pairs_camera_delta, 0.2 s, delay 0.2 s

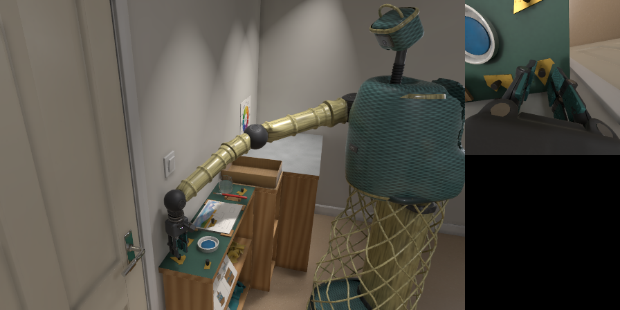R -223 389 1364, 0 92 39, -67 28 -68, 32. Camera 944, 1 -92 -38

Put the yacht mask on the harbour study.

position x=-1 y=+22 z=+11 rotation rx=+0.0 ry=-0.1 rz=+0.0
